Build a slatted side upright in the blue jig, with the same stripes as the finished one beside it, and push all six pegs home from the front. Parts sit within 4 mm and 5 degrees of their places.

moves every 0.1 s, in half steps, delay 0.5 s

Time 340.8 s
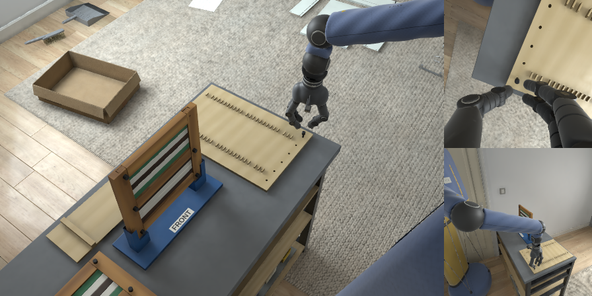C550 R566776510500600504404498529019t500479677i515520678m485519678e652640463

hold
R498512496
R498526496
R500530496
R500528498
R500524498
R500516498t500504500i500496500m500496500
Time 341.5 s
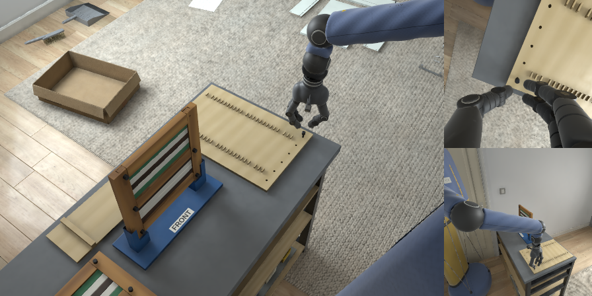C550 R566776511500600504404498529019t500479677i515520678m485519678e652640463

R500506498t500505500i500495500
Ri500495500m500495500
R498498498t500505500i500495500m500495500
R498500498t500505500i500495500m500495500
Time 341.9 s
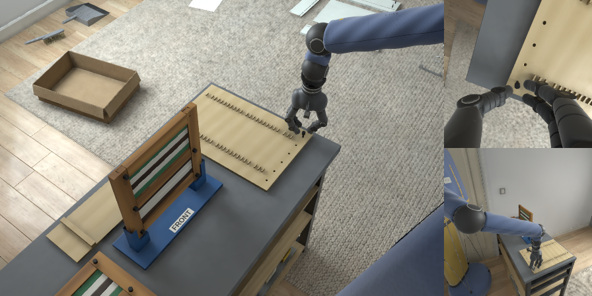C550 R566783510500600504404499529019t500479677i515520678m485519678e650644462

Rt500505500i500495500m500495500
Rt500499500i500499500m500495500
Ri500500499m500495500
Rt500504498i500496498m500499499
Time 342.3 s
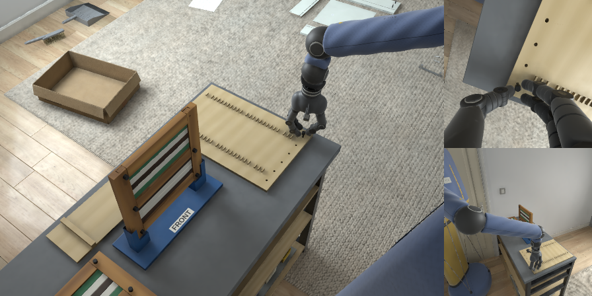C550 R566785510500600504404498529010t500483676i515515678m485515678e649646461

R500494498t500509497i500493498m500498498
R500484498t500512496i500491497m500496497e494490504
R500474498i500490496
R498464498t500508497i500489496
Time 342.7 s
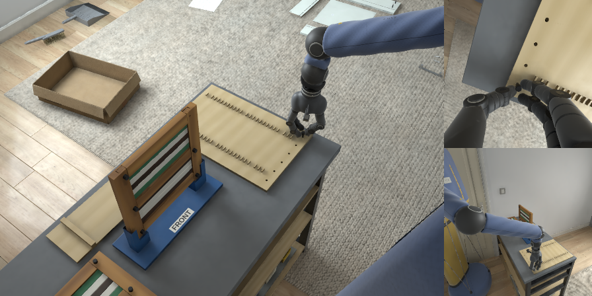C550 R566786510500600504404498529004t500485677i515514679m485510678e649646461

R498458494
R489448486500504508500
R479444477497510516500
R469450467497516524500
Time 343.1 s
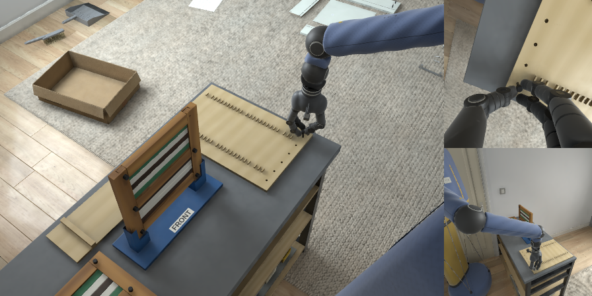C550 R566784510500600504404498529000t500489676i515514679m485506676e649645461

R461458461497520530500
R460460456497522532500e569514483
R458460456497522532500e567516480
R456462456497522532500e565522476
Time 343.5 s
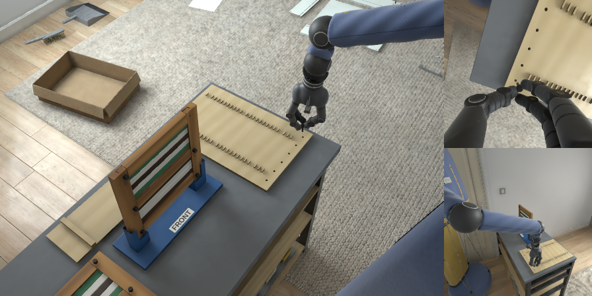C550 R564774508495600504405494531000t500489676i515514679m485505675e654641462

R458462454497522534500e565528472
R458462454499520534500e563528470
R458464454499520532500
R458462454497522534500
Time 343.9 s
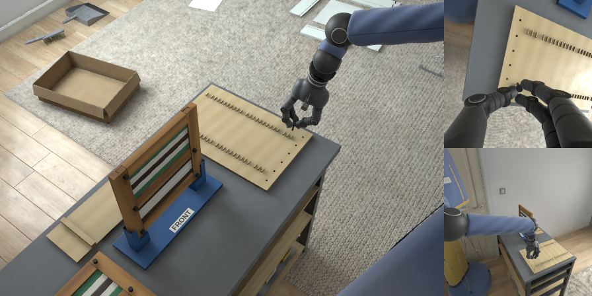C550 R555765500475597505414476545000t500489676i515514679m485505675e669641459

R458462454497522534500
R458464452499520534500
R456464454499520534500t500507497i500488495
R456464454497522534500e533542465
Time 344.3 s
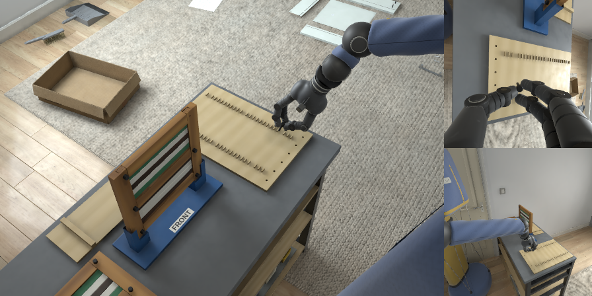C550 R545757491454588510431458558000t500489676i515514679m485505675e683646454

R456464454499522534500e527542465
R456466454499522534500e521550463
R456466452499522534500e515556461
R456466452499522534500e507560462
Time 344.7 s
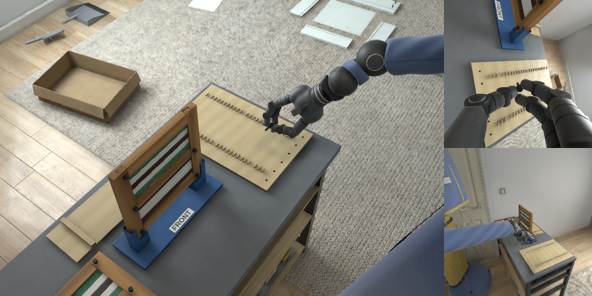C550 R536748482436575517453445569000t500489676i515514679m485505675e693653447

R456464452499522534500
R456466454499522534500
R454466454499522534500
R454466454499522532500
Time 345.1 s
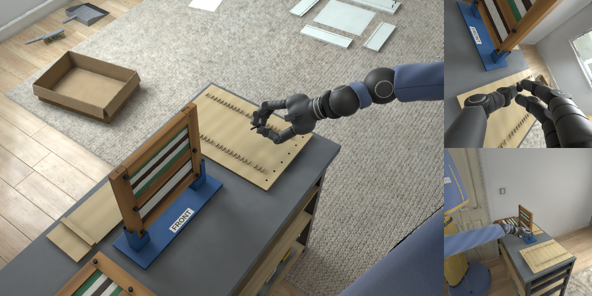C550 R525740472424559527479438576000t500489676i515514679m485505675e698662440

R454466452501522532500e460584450
R454466452501524534500e450588446
R454466452499524534500
R452466450499524532500
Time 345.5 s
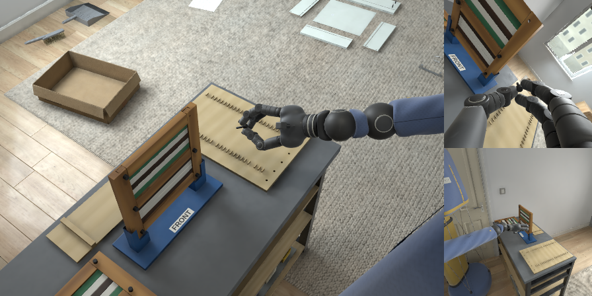C550 R516732463417540539507438578000t500489676i515514679m485505675e697676432

R452466454501522532500
R449470464501520530500e414580439
R449478476499518524500e414564451
R452486494499512514500e431538471
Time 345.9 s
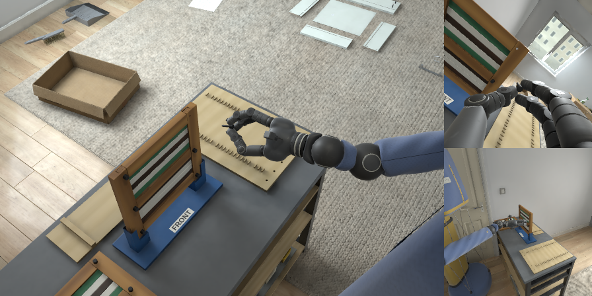C550 R506723454417520552534444576000t500489676i515514679m485505675e688693422

R462494509e454514494
R480498509502502502500e480502503
hold
hold
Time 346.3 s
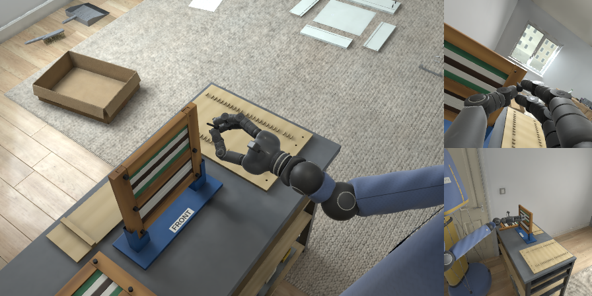C550 R495716446423503564556455570000t500489676i515514679m485505675e672712409

hold
hold
hold
R496498496
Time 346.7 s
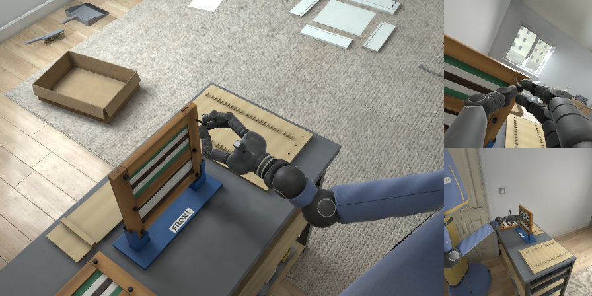C550 R489715448426500567561458567000t500489676i515514679m485505675e661717405

R498500496
hold
hold
hold
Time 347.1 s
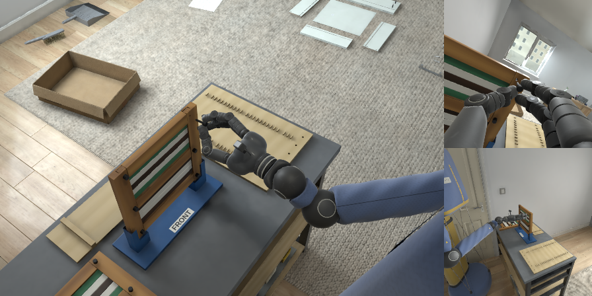C550 R489715448426500567561458567000t500489676i515514679m485505675e661717405

hold
hold
Rt500506498i500487495
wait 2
R490496502502502502500
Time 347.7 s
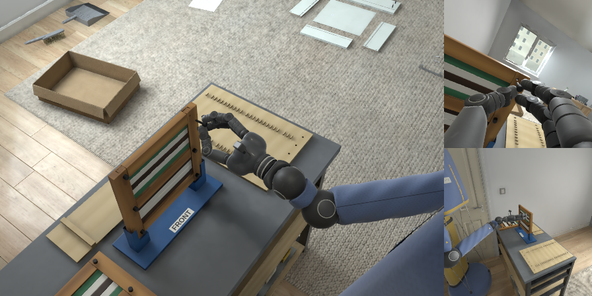C550 R489715448426500567561458567000t500489676i515514679m485505675e661718405

R484496505506506506500
R482498507506506506500
R482498507504504504500
R486498507
R490498506
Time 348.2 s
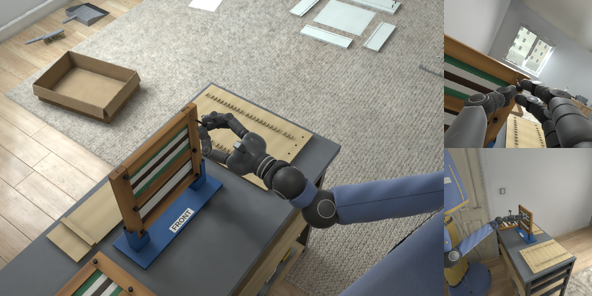C550 R489715448426500567561458567000t500488676i515513679m485504675e661718405

R490498504
R488498504
R488498506
R488498504
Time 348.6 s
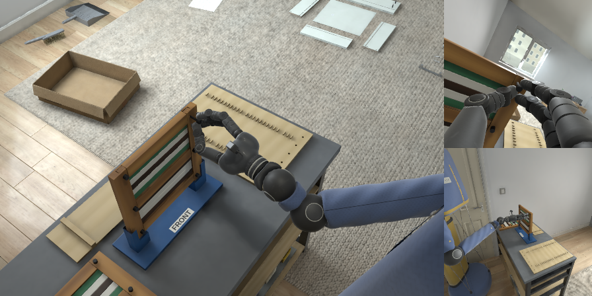C550 R485715450429494570565458563000t500488677i515513679m485504675e655720403

hold
R498498498
hold
hold
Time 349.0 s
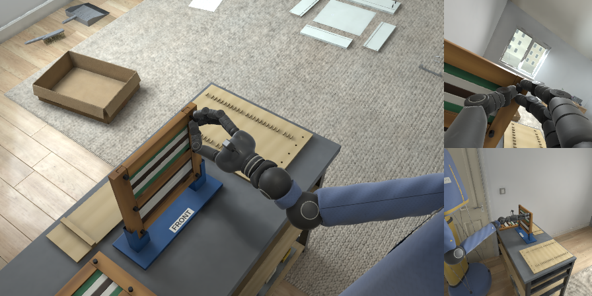C550 R483715452429494570565458563000t500488677i515513679m485504675e653720403

hold
hold
hold
Rt500503499i500494498
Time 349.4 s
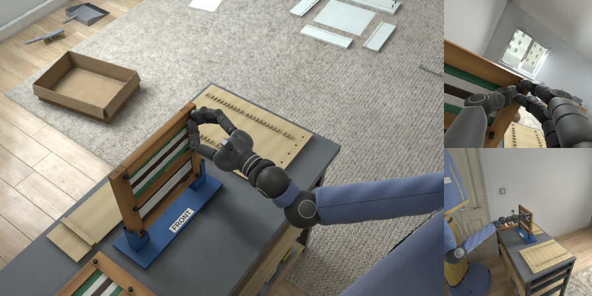C550 R482715453429494570565458563000t500488676i515513679m485504675e652720404

Rt500499500i500499500
Rt500498500i500501500m500502500
Rt500497500i500502499m500503500
Rt500496500i500503499m500505500
Rt500494500i500504499m500507501
Rt500493501m500508502
Rt500493501i500501500m500507502
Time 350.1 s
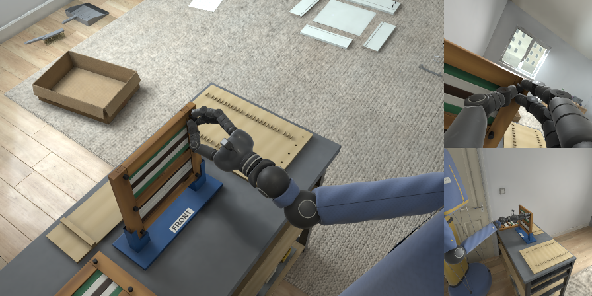C550 R482715453429494570565458563000t500488676i515515679m485504675e652720404

Rt500494501i500499500m500506502
R500498496t500495501
R504498492e506496504
R511498486e512496502
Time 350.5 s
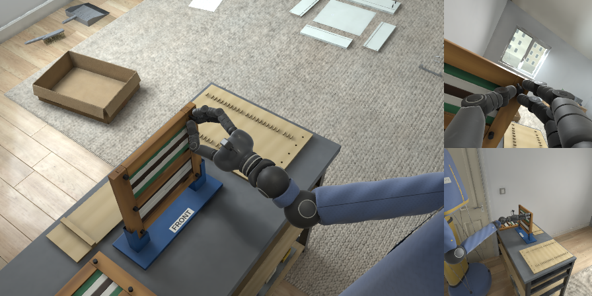C550 R482715453429494570565458563007t500484676i515518678m485510675e652720404

R517496485t500501500e516498499
R519496485t500503500
R514498489
hold
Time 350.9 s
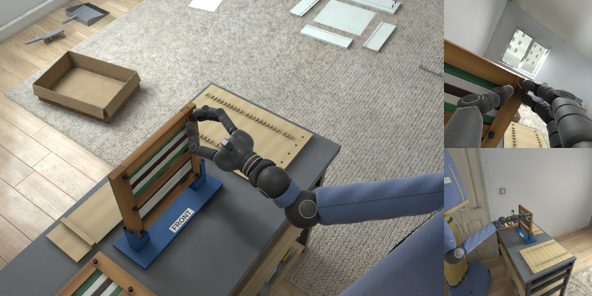C550 R483715452429494570565458563016t500479676i515518678m485517678e652720404

hold
R498498496
R498498496
hold
